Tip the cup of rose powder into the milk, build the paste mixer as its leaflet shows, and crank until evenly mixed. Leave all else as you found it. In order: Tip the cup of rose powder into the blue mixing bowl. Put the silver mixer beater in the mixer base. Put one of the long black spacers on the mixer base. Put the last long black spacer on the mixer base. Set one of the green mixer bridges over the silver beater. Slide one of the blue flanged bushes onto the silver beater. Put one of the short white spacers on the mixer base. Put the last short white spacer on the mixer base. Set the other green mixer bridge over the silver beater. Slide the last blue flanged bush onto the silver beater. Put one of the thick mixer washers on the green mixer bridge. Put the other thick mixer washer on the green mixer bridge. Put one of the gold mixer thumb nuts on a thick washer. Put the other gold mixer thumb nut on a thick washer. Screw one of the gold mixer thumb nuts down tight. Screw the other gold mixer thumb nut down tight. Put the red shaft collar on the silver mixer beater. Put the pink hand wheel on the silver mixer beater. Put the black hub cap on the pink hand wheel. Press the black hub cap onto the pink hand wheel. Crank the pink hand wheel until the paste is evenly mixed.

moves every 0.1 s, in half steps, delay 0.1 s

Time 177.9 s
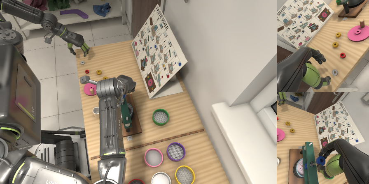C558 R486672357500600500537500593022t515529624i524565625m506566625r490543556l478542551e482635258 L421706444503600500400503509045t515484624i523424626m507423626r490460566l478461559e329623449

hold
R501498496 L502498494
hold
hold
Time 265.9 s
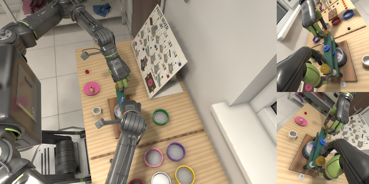C558 R491685336498600503478496597037t515521624i523573625m506573625r490541565l479539559e475644242 L480685378504600499429503571038t515480624i524426626m506427626r490460566l478461559e416641457

R498498499501416498500 L498498499500416500500
R498498501501410498500 L500498500498412499500
R499498502500404500500 L501498498498404499500
R499498502500400500500t500505500i500495500m500495500e530496597 L499498498500398500500t500494500i500507499m500507499
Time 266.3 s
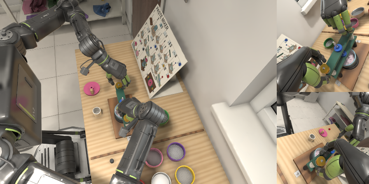C558 R491685336496600503421495561037t515521624i523573625m506573625r490540566l478539559e481646257 L480685378504600500401504511038t515480624i524426626m506427626r490460566l478461559e424645452

R498498499501410498500t500502500i500499500m500499500 L499498498502410501500t500498500i500502499m500502499
R498498499499428498500t501508499i500497500m500497499r500500498l501500499 L499498498502428501500t500492499i500505499m500504499r500500499l501500499e561500444
R498498499498460499500t500504500i500496500m500495500r500501500l501500500 L498498499502458501500t500496500i500504500m500504500r500499500l501500500
Rm500496500 Li500503500
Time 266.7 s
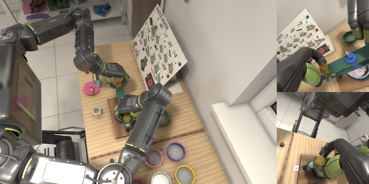C558 R491685336495600501401495513028t515526624i523569625m506569625r490540565l479539559e485644272 L481684378505600501409505459026t515474624i524433625m506433625r490460565l479461559e436645441

Rt500497500i500496500m500496500r500500501l500500501 L498500501502498501500t500503501i500503501m500504501r500500501l500500501
Rt500497500i500496500m500501500 Lt500498500i500501500m500501500
R498498499501504498500i500496500 L498500499500504500500t501489497i499504499m500504498r500500498l500500499
R498498499501528498500t500507499i500498499m500498499r500500499 L498500499500530500500t501481494i499508497m500507496r500500497l500500497
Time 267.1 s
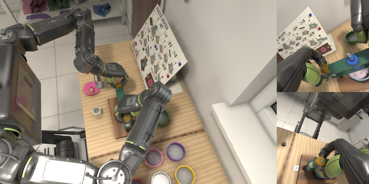C558 R491685336496600501401496514028t515523624i524565626m506568625r490540566l479539560e485644271 L481684378504600502409505459024t515473624i524434625m506435625r490460566l479461559e436645441

R499500498500558500500t501515497i499495498m500493498r500500497l500500498 L498498499500558500500t502480493i499509497m500509496r500500497e454488548
R499500498500584500500t502522494i498491497m500490497l501500497e483506423 L498498501500582500500t501480494i499510497m500509497r500500497l501500497
R499498498500598500500t502513497i499494498m500494498r500500497 L498496501500596500500r500500497
R497498497500594500500t502514496i499493498m500494498r500500497l501501497e470496411 L498496499500596500500r500500497l501499498e434486547
